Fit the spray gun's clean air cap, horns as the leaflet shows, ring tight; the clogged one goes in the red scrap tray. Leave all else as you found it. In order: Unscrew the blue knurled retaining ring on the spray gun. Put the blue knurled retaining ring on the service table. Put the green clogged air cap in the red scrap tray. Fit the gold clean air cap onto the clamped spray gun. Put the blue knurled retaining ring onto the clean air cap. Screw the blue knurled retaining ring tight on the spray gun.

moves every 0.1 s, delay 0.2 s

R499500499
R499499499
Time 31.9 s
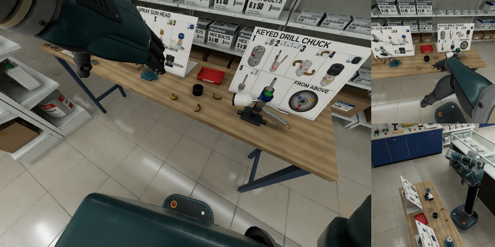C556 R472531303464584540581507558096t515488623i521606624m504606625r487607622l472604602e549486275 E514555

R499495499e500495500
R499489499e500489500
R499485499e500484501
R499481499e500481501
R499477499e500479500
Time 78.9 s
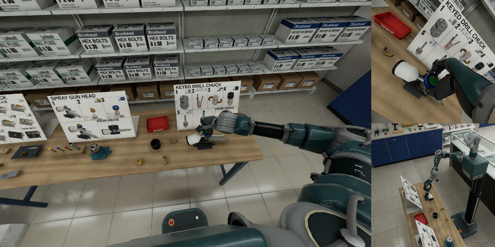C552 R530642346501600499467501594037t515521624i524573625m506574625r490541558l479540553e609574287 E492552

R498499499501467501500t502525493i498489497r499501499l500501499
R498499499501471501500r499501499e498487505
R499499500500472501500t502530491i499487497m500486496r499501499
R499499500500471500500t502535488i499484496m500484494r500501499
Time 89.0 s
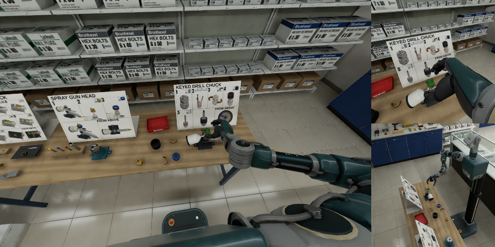C552 R533624337449572547558489581059t515510625i523583625m507584626r490541566l479539560e618578267 E492552

R505513500501514508500
R502507499500507504500
hold
R499500499500500500500
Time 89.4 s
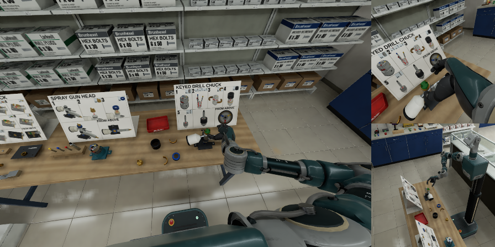C552 R537631338452564560578499563059t515510625i523583625m507584626r490541566l479539560e616585266 E492552

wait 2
Rt500498500i500504500m499495498
Rt500491501i497511501m498481489
Rt500484500i494517500m499463468
Rt500482498i494516498m500468460
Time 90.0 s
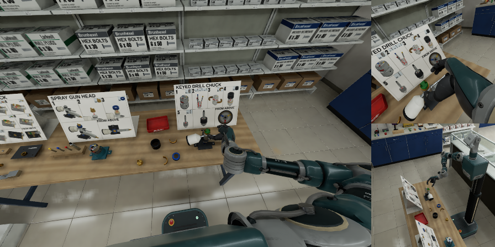C552 R537631338452564560578500563059t515509625i523584625m506583625r490541566l479539560e616586266 E492552

Rt500487497i495510497m501483464
Rt500493498m501496481
Rm501499492
Rt500499500
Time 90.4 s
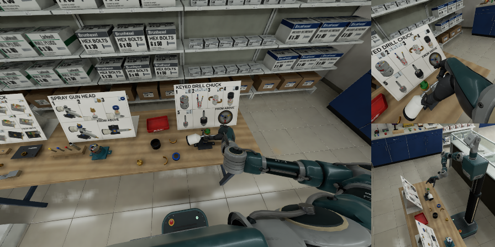C552 R537631338452564560578500563068t515490623i517603624m505544583r490541566l479539560e616586266 E492552

hold
hold
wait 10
R497503502t500505501i500496501
R494506505t500512502i500487502e496504506
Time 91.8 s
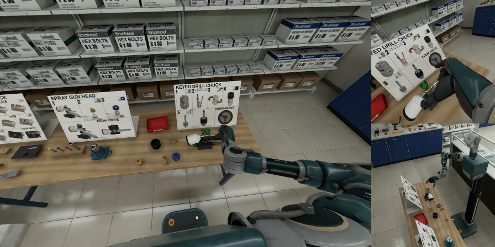C552 R537631338452564560578500563072t515488623i515605623m506543575r490541566l479539560e616586266 E492552

R493507506t500516501i500482501
R493508506t500513501i500485501
R493508506t500511500i500488500
R493508506t500512500i500487500
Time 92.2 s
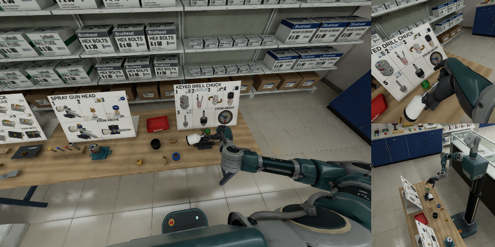C552 R536633340452564560578500563054t515499625i515592625m506543575r490541566l479539560e614588268 E492552

R494507506t500512500i500488500
R494507506t500510500i500488500
R494507506t500509500i500488500
R494507505t500509500i500490500
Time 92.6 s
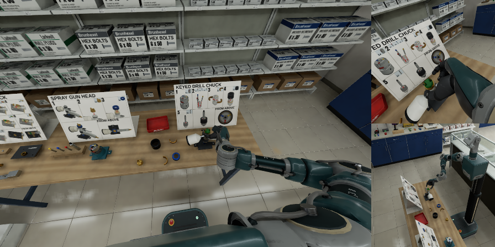C552 R533636343452564560578500563033t515512625i515578625m506543575r490541566l479539560e611592270 E492552

R496504503t500511500i500495500
Rt500502499i500498499
Rt500506498i501491497m500500498r500500499l500500499
Rt501512496i502485495m500500497r500500497l501500497
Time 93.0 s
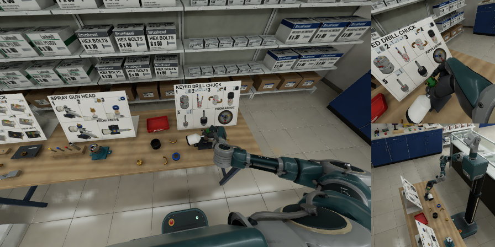C552 R531640346452564560578500563015t515524625i515565626m506543575r490541566l479539560e609595271 E492552

Rt501516496i502484495m500500497
Rt501517496i502484495m500500497r500500497l501501497
Rm500500497r500500497
Rm500500497l500500498
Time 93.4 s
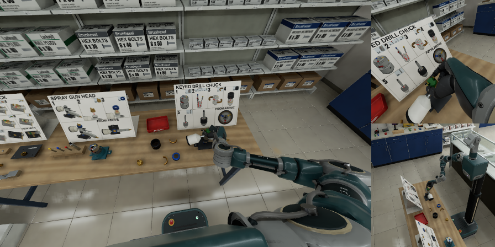C552 R531640346452564560578500563013t515524624i516562625m507543572r490541564l479539558e609595271 E492552

R499499498m500500497r500500497l500500498
hold
Rt502516496m500500497r500501497l500501498
R500499497
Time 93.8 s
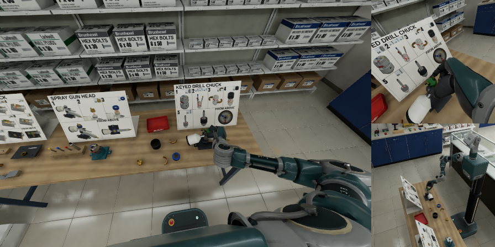C552 R531640346452564560578500563013t515525624i515562625m507544568r490540560l479540554e609595271 E492552

Rm500500497r500501498l500501498
hold
hold
R499492498t501516496m500501498r499501499
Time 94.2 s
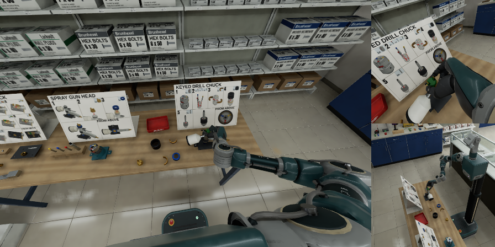C552 R531640346452564560578500563013t515525624i515562625m507544565r490542557l478541552e609595271 E492552

R497485499
R485484505499499499500
R471488513498499498500
R459497520498498498500e469521529
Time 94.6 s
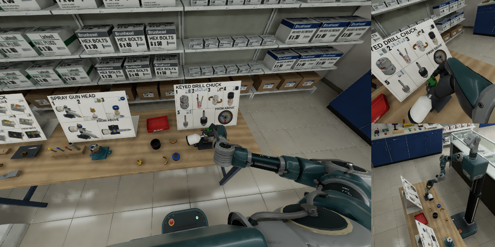C552 R530636346452565560578500563013t515525624i515562625m507545563r490542556l478541551e609594271 E492552

R453506522498497497500e462522531
R452510522497497497500e458521529
R452511521497498497500e456518527
R453511522498498497500e455515525
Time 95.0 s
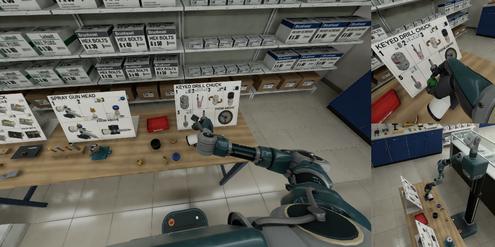C552 R515635354453568556576499565013t515525624i515562625m507545562r490542556l478541551e596603283 E492552

R453511522498497497500e455511523
R452511522497497497500e454507522
R452511522497497498500e453504520
R452511522497497498500e452502518
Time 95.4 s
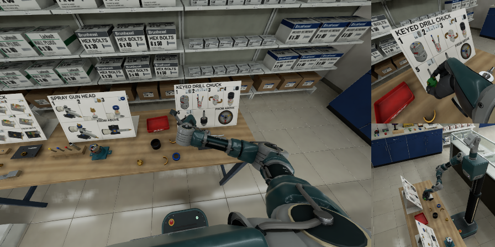C552 R495641363454572551573499568013t515525624i515562625m507545562r490542556l478541551e576610294 E492552

R453512521497497497500e450499516
R453513521497498497500e449496514
R453513522498498497500e447494511
R454516522498497497500e445492508
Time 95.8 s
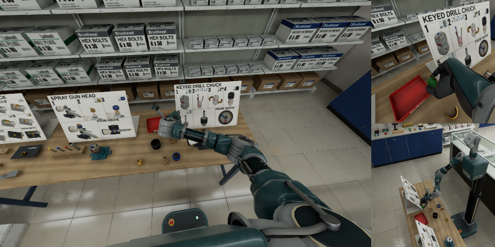C552 R471647374455577545570499572013t515525624i515562625m507545562r490542556l478541551e555611301 E492552

R456520520497497498500e444490504
R465528515497498498500e449488501
R475534510498498498500e456485501
R488531505e470488500
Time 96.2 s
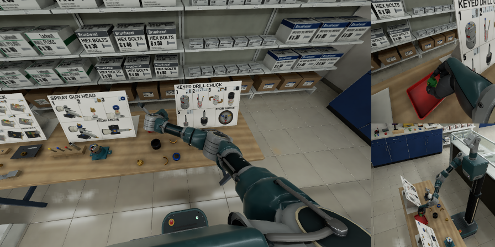C553 R454654383456580540567500574013t515525624i515562625m507545562r490542556l478541551e531607305 E492552

R498523501e483496497
R502512499
hold
R501500499
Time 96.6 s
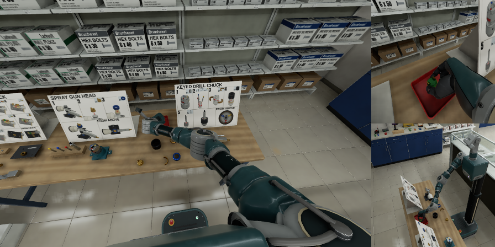C553 R447668386457582538566499575013t515525624i515562625m507545562r490542556l478541551e518603304 E492552

hold
hold
R500501499
R500503500
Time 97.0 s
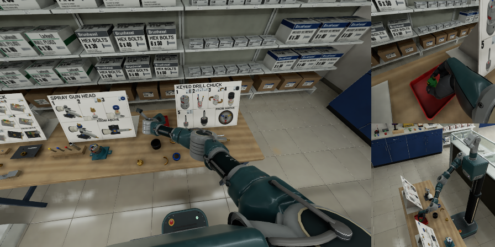C552 R447668386457582538566500575013t515525624i515562625m507545562r490542556l478541551e517604304 E492552

R500504501
R500504501
R501504500
R501503500
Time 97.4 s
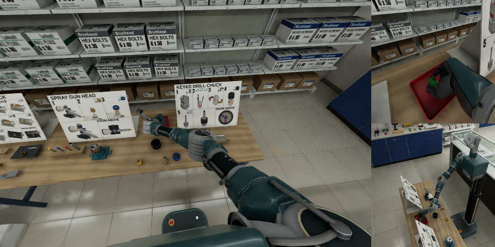C552 R447670387457582538566500575013t515525624i515562625m507545562r490542556l478541551e516604303 E492552

R500503500
R500503500
R500504499
R501504498
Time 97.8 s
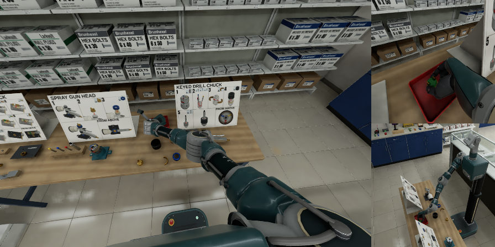C552 R447672387457582538566500575013t515525624i515562625m507545562r490542556l478541551e514604302 E492552

R500504498
R500499499
hold
hold
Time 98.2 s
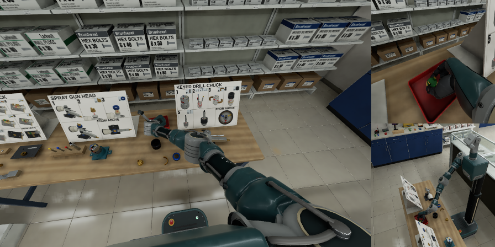C552 R447673388457582538566499575013t515525624i515562625m507545562r490542556l478541551e512604302 E492552

hold
hold
hold
R501498498t501514496i502486495
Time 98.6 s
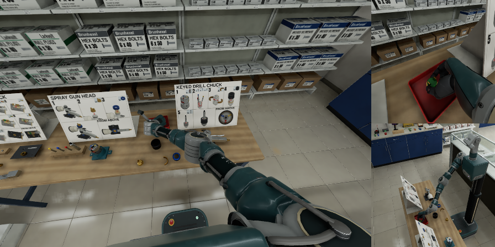C552 R447673387457582538566500575013t515525624i515562625m507545562r490542556l478541551e512604302 E492552

Rt500507499i501494499
Rt500499500i500501500
R500496499t500499500
R500485498t500498500i500501500
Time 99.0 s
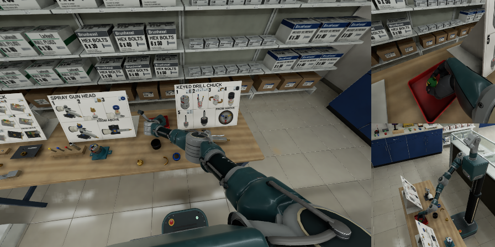C552 R448673387457582538566500575013t515525624i515562625m507545562r490542556l478541551e513604302 E492552

R500472495t500498500i500501500e519494512
R500468480501502501500t500497500i500505500m500500501r500500501l500500501e527494514
R501470462502504501500t501492500i500512500m500499505r500499502e529503507
R501476449502506502500t501487500i500517500m500500507r500498506l501498505
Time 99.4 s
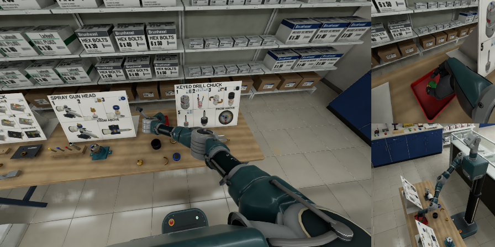C553 R448665386457582539566499575017t515522624i515565625m507545562r490542556l478541551e518603305 E492552

R500481443503506503500t500484500i500519500m500500506r500499504l500499504
R498487441503506502500t500490500m499500506l500499502e509515489
R497492440503507502500m499499505r500500502l500500502e501515487
R495496439503507503500e495517484
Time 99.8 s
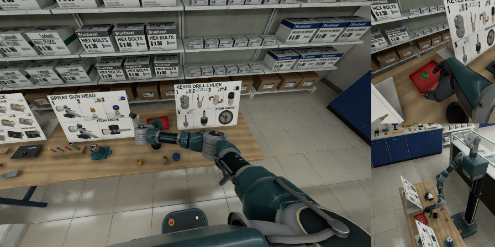C552 R448655367458579545572499570038t515510624i515582625m507544569r490540561l478540555e529607305 E492552

R494498438503507502500r500500502e491527473
R494500439503507502500r500500502l500500502e488535460
R494502439503507502500r500500502e486533456
R494505439503507503500r500500502l501500501
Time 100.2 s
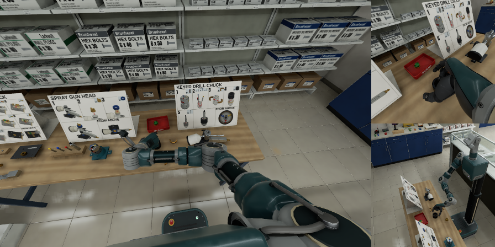C552 R447652339460575553579499561046t515505624i515588625m506543574r490541563l478540557e529615297 E492552

R493509440503507503500e485524455
R494515444504507502500l501499501e486525445
R495520450503506502500e489522441
R495521470502504502500e491513459
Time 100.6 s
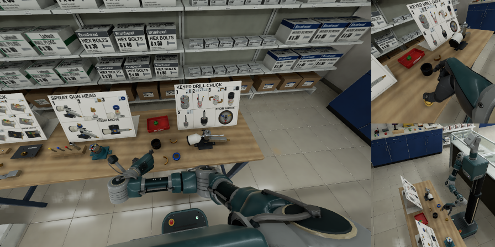C552 R445655314463571560585500553046t515505624i515588625m506543574r490541566l479540559e523628279 E492552

R494519491501503501500
R496512501
R499505501500500500500
hold
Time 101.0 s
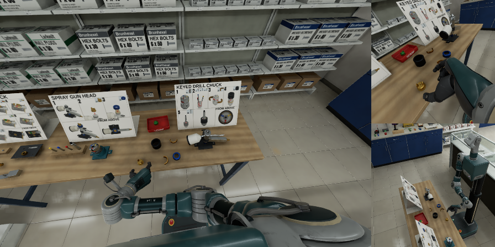C552 R443664304465568564588500548046t515505624i515588625m506543574r490540566l479539560e519634262 E492552

hold
R500499498
hold
hold
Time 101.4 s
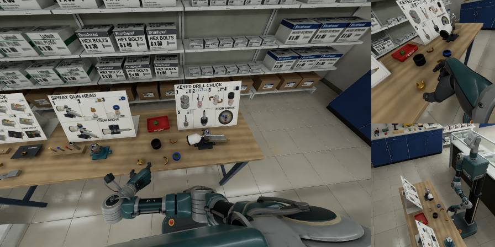C552 R443664304465568564588500548046t515505624i515588625m506543574r490540566l479539560e519634261 E492552

hold
R500500500
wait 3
Re500498506
Re500495516
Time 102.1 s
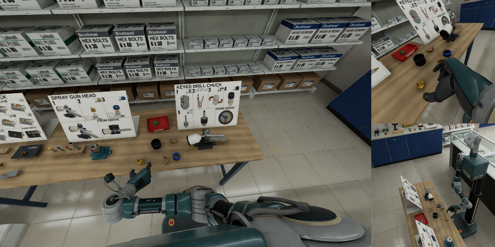C552 R443664304465568564588500548046t515505624i515588625m506543574r490540566l479539560e519634261 E492552

Re499492522
Re498490524
R499502502t500504500i500495500e496491519
R495508509t500510500i500489500e495495507
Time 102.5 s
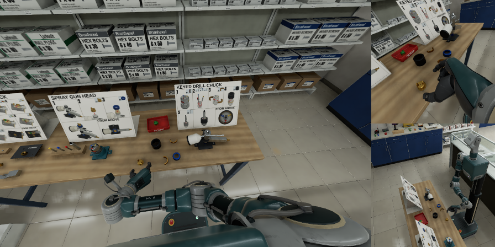C552 R443664304465568564588500548046t515505624i515588625m506543574r490540566l479539560e518632267 E492552

R491514515t500512500i500488500
R490518518t500511500i500488500e489494505
R491516516t500509500i500488500e489491510
R495509510t500509500i500488500e493494507
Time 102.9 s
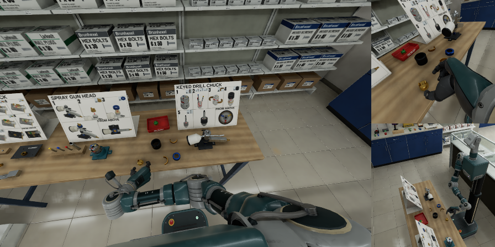C552 R441668308465568564588500548032t515513624i515578625m506543574r490540566l479539560e515629271 E492552

Rt500509500i500495500
Rt500509500i500495500
Rt500502499i500495499
Rt500507498i501488497m500500498r500500498l500500498
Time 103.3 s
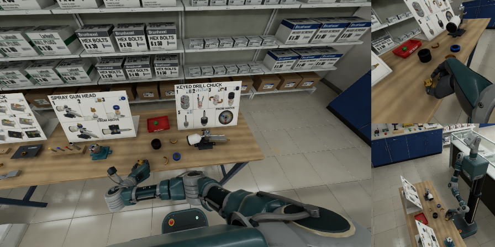C552 R438672313465568564588500548014t515525625i515566626m506543574r490540566l479539560e512627274 E492552

Rt500505498i501491498m500500497r500500497l500500497
Rt500504499i501495499r500500498l500500498
R500500499500499500500t500497500i500505500m501500500l501500500
Rt500489502i499516502m500500502r500500502l500500502
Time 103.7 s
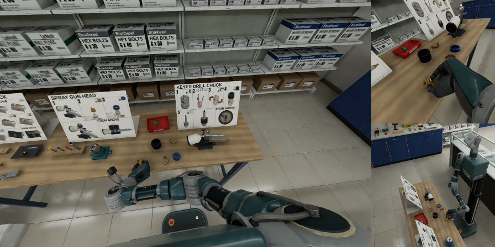C552 R438672313465568564588500548004t516531623i516558624m506543572r490540564l479539558e512627274 E492552

R500499500500498500500t499486502i498519502l500500502
R500499500500497500500m500500502r500500502e506504497
R501499500500493500500t500494500e513507495
R501500500500489500500i500502500e519508497
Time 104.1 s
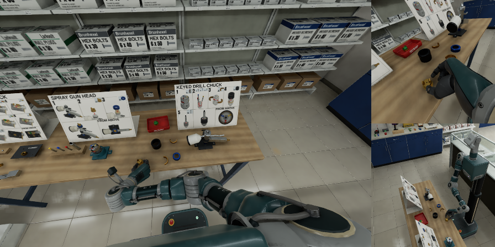C552 R438672313464568563587500549019t515523624i515570625m506543573r490540565l479539559e513627274 E492552

R501502502501488500500e521507498
R499504504501489501500e516506498
R496506506e506504496
R495506505500498500500e498502495
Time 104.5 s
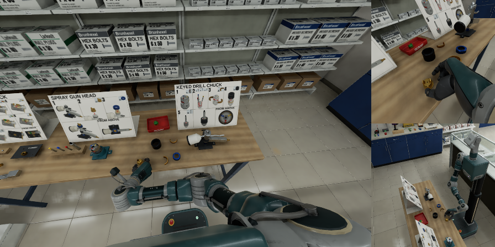C552 R438672314456569558579500561027t515517624i515576626m507543574r490540566l478539559e520630273 E492552

R497503502
R499501500
hold
hold
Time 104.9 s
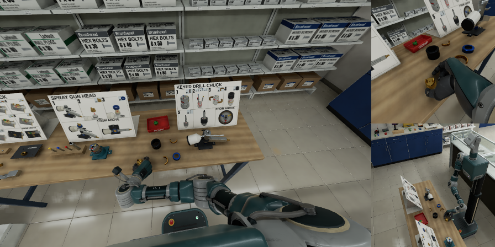C552 R436675316452568555576500565027t515517624i515576626m507543574r490540566l478539559e521631271 E492552

Rt500505500i500495500
Rt500511500i500489500
Rt500513500i500487500
Rt500503499i500497499
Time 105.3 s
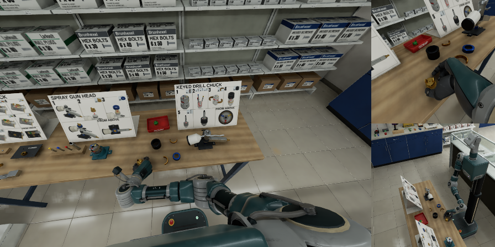C552 R436675316452568555576500565023t515520625i515573626m507543574r490540566l478539559e521631271 E492552

Rt500504498i501496498m500500499r500500499l500500499
Rt501510497i502490496m500500497r500500497l501500497
Rt501514496i502486496
Rm500500497r500500497l501501497
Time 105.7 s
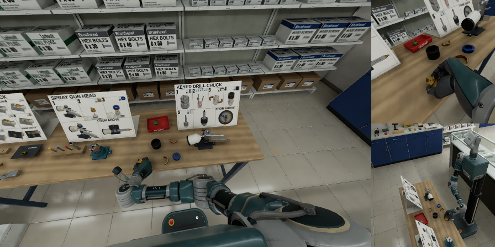C552 R436675316452568555576500565013t515526624i515566625m507543573r490540565l478539559e521631271 E492552

Rt502515496i502486496m500500497r500500497l501501497
Rm500500497
Rm500500497r500500497l500500498
Rm500500497l500500498
Rm500500497r500501497l500500498
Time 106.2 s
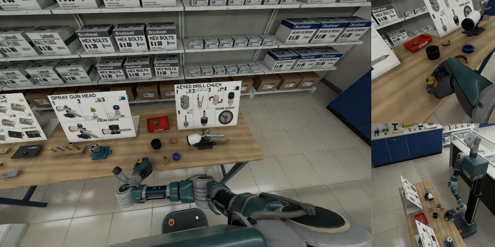C552 R436675316452568555576500565012t515527624i516565625m507543568r490540561l479540554e521631271 E492552

R500494499
R501482499m500501498l500501499
R504469501500499500500m500501498r500501499l500501499
R510458503500496500500e517496516
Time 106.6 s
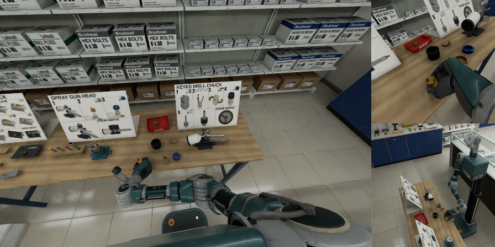C552 R437673316452568555576500565012t515527624i516565625m507543565r490541557l479540552e521631271 E492552

R519454506500494500500e528497517
R530457509501492500500m500501499r499501499l500501499e540501511
R539465512501491500500
R546473514501491500500
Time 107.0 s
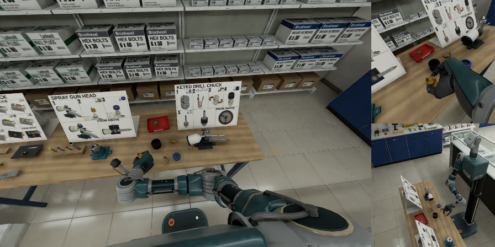C552 R443655318449569552571500570012t515527624i516565625m507544563r490542557l478541551e529630277 E492552

R549480516501491500500e562488514
R551485516500491500500e565482512
R551488516500491501500e567477507
R551489516500492500500e567472503
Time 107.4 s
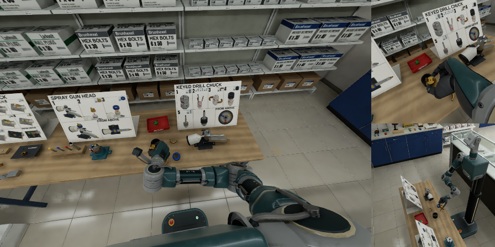C552 R460645323443568545562500579013t515527624i516565625m507545563r490542556l478542551e553628282 E492552

R551488516500492500500e565466499
R550488516501491500500e564460494
R551489515501491500500e562454490
R551489516500492500500e557450486
